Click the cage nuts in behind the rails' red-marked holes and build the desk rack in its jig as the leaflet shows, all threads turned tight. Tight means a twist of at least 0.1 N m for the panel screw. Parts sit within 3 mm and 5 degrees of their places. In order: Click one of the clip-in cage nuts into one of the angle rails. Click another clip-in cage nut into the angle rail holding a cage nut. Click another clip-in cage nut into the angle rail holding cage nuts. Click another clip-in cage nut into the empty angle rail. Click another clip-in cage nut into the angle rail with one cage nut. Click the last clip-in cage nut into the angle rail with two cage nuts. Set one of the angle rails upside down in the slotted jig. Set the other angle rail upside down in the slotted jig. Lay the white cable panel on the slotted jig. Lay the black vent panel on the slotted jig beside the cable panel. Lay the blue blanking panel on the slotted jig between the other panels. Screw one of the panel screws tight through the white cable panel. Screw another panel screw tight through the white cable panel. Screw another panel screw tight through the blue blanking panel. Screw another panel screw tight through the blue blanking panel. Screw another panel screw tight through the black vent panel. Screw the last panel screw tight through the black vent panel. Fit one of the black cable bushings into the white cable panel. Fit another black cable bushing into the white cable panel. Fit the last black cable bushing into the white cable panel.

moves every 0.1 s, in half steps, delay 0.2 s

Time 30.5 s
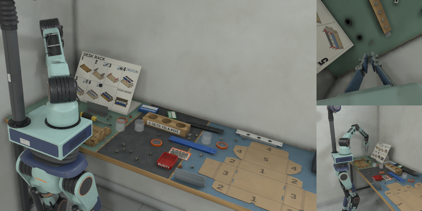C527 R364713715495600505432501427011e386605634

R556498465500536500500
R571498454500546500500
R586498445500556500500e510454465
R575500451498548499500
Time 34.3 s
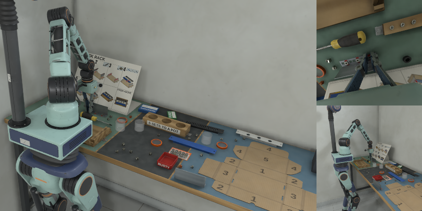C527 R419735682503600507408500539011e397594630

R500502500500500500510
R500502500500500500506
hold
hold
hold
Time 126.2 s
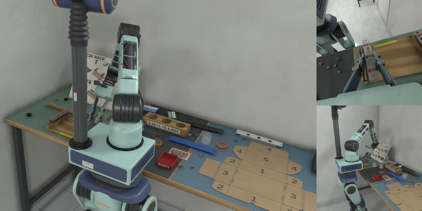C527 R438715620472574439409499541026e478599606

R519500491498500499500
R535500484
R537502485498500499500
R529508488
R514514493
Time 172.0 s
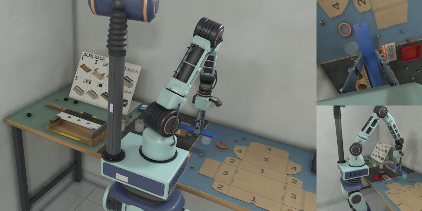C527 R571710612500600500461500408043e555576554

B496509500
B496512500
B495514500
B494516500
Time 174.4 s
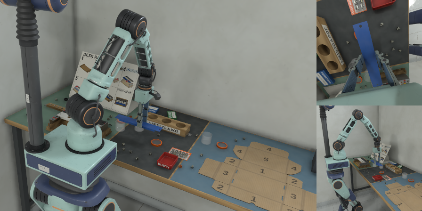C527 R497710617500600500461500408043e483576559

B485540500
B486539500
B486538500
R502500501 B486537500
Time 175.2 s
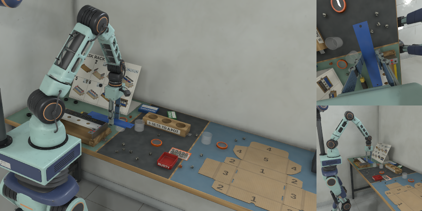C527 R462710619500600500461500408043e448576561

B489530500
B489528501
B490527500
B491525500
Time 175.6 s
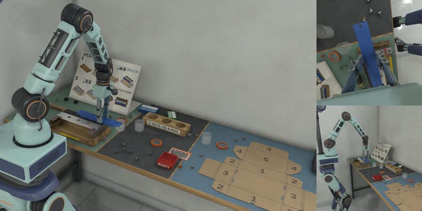C527 R447710620500600500460500408043e433576562

B492523500
B493520500
B493518500
B494516500
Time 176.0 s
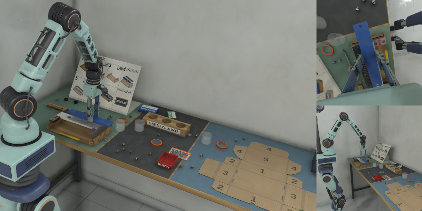C527 R436710620500600500460500408043e421576562

B495513500
B496511500
B497508500
B498506500
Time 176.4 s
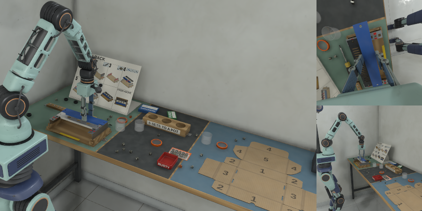C527 R429710621500600500460500408043e414576563

hold
hold
hold
hold
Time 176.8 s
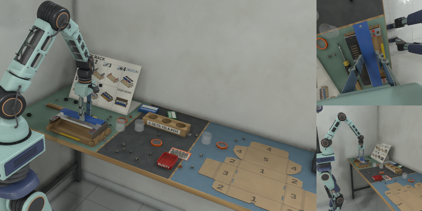C527 R427710621500600500460500408043e411576563

hold
R471500475
R444504453
R438514450500500500500
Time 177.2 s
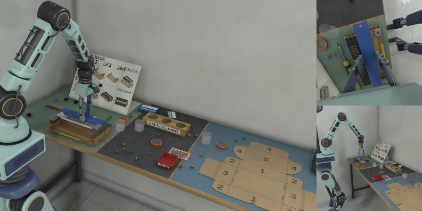C527 R427710621500600500460500408043e411576563

R453524463
R476522479
hold
hold
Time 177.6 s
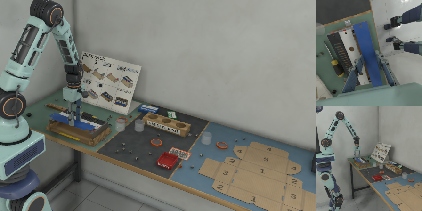C527 R415714611500600500460500408043e405573561

hold
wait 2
R498500499
hold
hold
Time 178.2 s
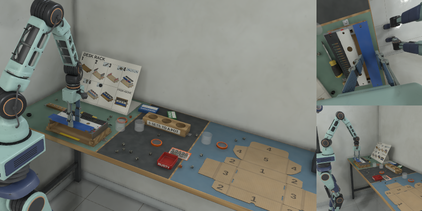C527 R415715611500600500460500408043e405573561

hold
R502512505
R502526510500502500500
R501526507
R499516502
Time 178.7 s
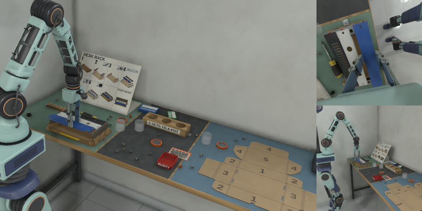C527 R415716611500600500460500408043e406574562

hold
R500502500
hold
R500500500500500500510
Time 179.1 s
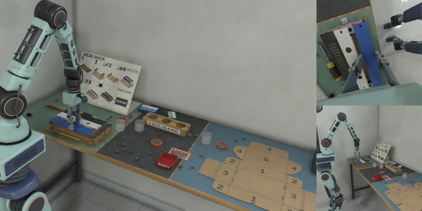C527 R415720612500600500460500409043e407576565

R500500500500500500505
hold
hold
hold
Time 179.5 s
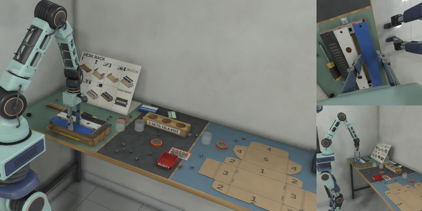C527 R415720612500600500460500408048e407576565

R499498497508500497500
R497498497514500493500
R498496495516500492500
R494496498516500494500
R482496508
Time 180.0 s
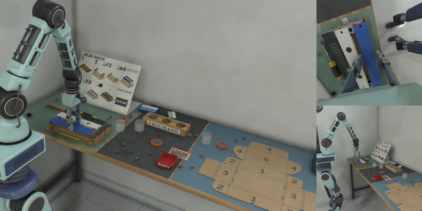C527 R415720612503600506460507409048e404573563

R471498518503500499500
R483500525
R501500524
R509500519
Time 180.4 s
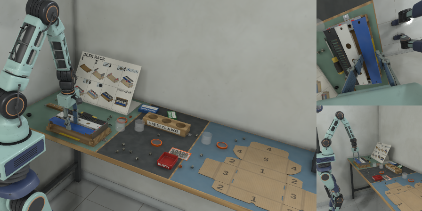C527 R411719614506599512460514409048e400572564

R507500514
R503502508
hold
hold
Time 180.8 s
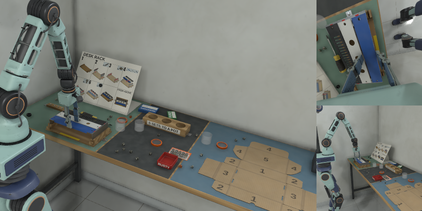C527 R412719617505599512460513409048e401573565

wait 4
R499498502
hold
hold
hold
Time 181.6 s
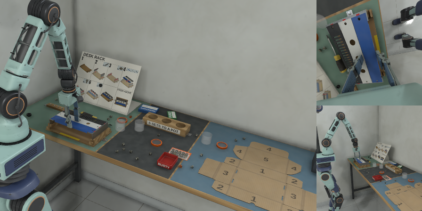C527 R412719618505599512460513409048e401574566

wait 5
R499492497
R498482495
R498472495
R499470497
R501480498
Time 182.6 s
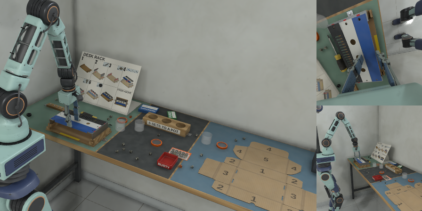C527 R412717617506599512460513409048e400572564

hold
hold
hold
R490500535497500501472
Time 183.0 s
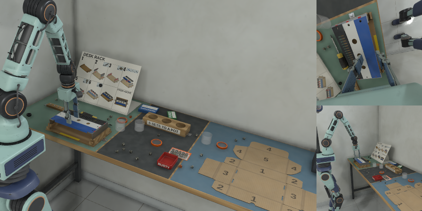C527 R412713617506599512460513409048e399570560

R478500573
R468502602495500502500
R463502615492500503500
R462502621492500503500
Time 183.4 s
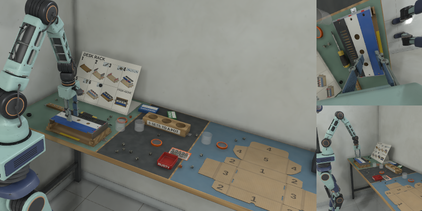C527 R409713624505599511460512409037e400573565

R461502625494498504500
R461504625495498502500
R462508621495500502500
R469528600497500503500
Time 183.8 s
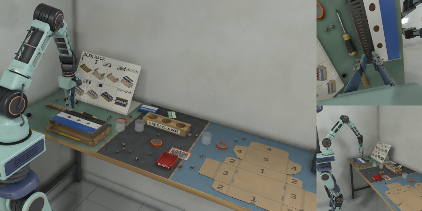C527 R401713650502600504460505408020e401584582

R477546575499500502500
R489556543
R496556520502500501500
R500536504
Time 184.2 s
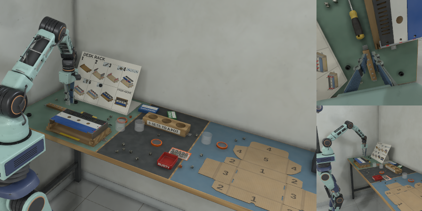C527 R394719671500600499460500408020e398601598

R502514501
hold
hold
hold
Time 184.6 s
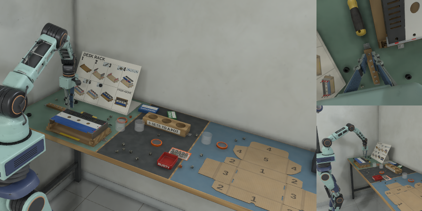C527 R393727674500600500460500408020e398607601

hold
hold
R501512503500500500497
R501522503
R499526502
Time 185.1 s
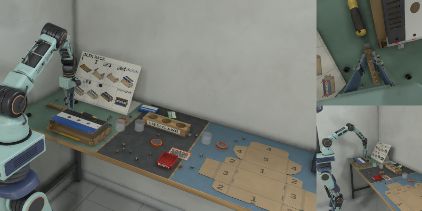C527 R394727674500600500460500408020e398607602

R499522502
R499514502
hold
hold
